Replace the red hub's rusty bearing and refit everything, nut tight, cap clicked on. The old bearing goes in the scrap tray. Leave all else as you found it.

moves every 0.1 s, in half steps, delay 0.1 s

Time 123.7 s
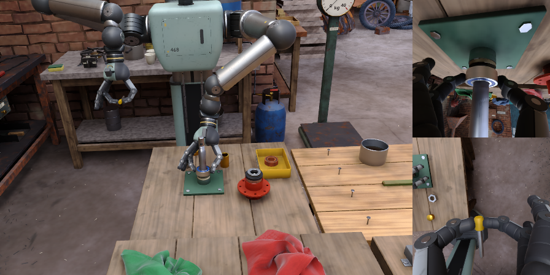C528 R415624557500596472400500499008t500483629i523578645m500509630r477578645e350539607 L489674520486574435598500479046t500533645i523423645m500470647r477422645e560571567

L502506503e506514501
hold
hold
Lt500492499m500512497
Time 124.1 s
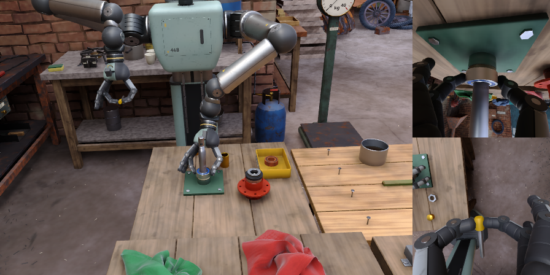C528 R415624557500596472400500499008t500484628i523578645m500509630r477578645e350539607 L489675521486574435598500479046t500533645i523423645m500470646r477422645e561574567

Lt500497499m500504499
Lt500501500m500499500
hold
L501498502t500501500m500499500
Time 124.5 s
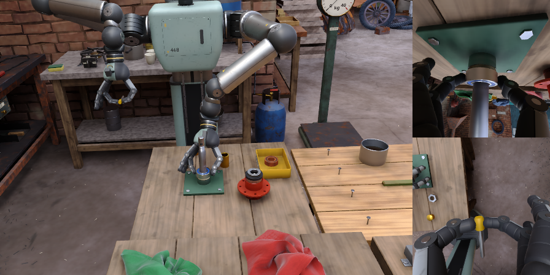C528 R415624557500596472400500499008t500484628i523578645m500509631r477578645e350539607 L489675521486574435598500479048t500534645i523423645m500468647r477422645e561574567

Lt500501500
L501494502t500503500i500497499m500497500r500497499
L502490503t500508500i500490495m500492500r500490495
L511484514502500499500t500508500i500487493m500492500r500486492
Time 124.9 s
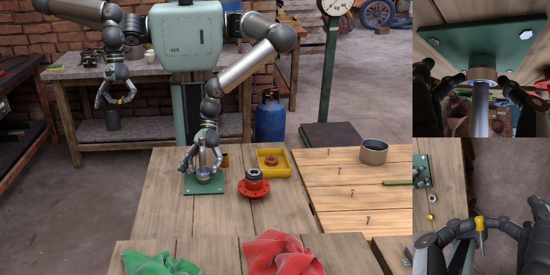C528 R415624557500596472400500499008t500484628i523578645m500509631r477578645e350539607 L489675521486574435598500479052t500536645i523421644m500466647r477420645e561574567

L520482528506500498500t500506500i500483490r500483489
L526482533517500496500
L529486534527500494500i500491493r500489492
Rt500509495m500485491 L530488536533500493500i500493494e509466506
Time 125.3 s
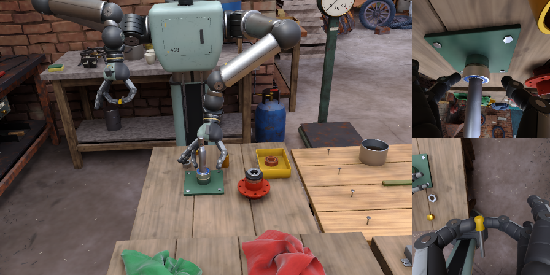C528 R415624557500596472400500499008t500484628i523578645m500509631r477578645e350539607 L493672526487580441598500479065t500542645i523404635m500460647r477403634e565571568

L530490536538500490500i500494495r500496496
L527490535541500490500i500496498r500498498
L527492535542500492500i500498499
L530492536542500492500
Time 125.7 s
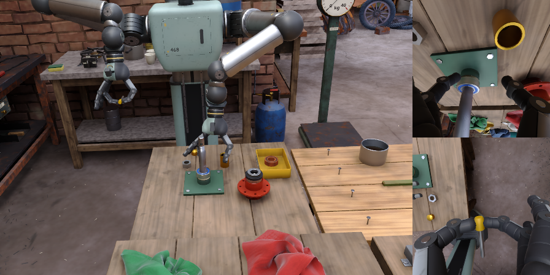C528 R415624557500596472400500499008t500484628i523578645m500509631r477578645e350539607 L499670534493594466598500479065t500542645i523397629m500459647r477399630e567564570

L529494534540500491500r500499499
L527494535535500492500
L527496535529500493500
L525496532518500495500
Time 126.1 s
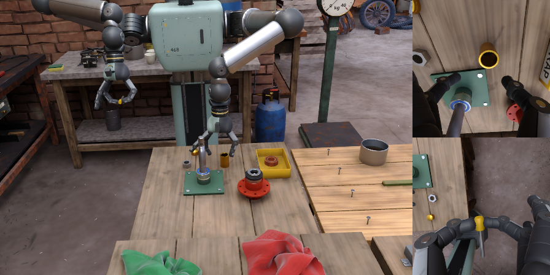C528 R415624557500596472400500499008t500484628i523578645m500509631r477578645e350539607 L505669542498600493598500479065t500542645i523398629m500459647r477398629e567562570

L523498528510500496500e505492504
L515498519
hold
hold
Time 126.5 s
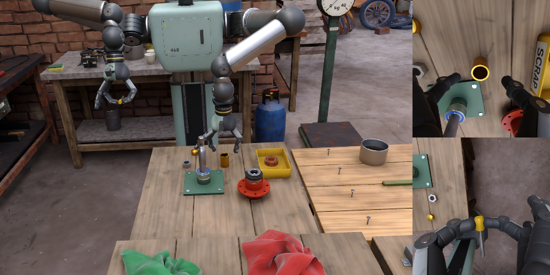C528 R415624557500596472400500499008t500484628i523578645m500509631r477578645e350539607 L509669547500600500598500479065t500542645i523398629m500459647r477397629e568561571

hold
hold
L501508502t500498500m500502500
L499516503t500495500m500505500
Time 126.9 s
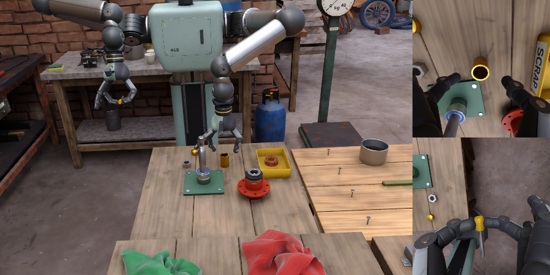C528 R415624557500596472400500499008t500484628i523578645m500509631r477578645e350539607 L509669547500600500598500479065t500542645i523398629m500459647r477397629e568561571

L499522503
L501522502t500495500m500505500
L502520503t500495500m500505500
L501514502t500495500m500505500
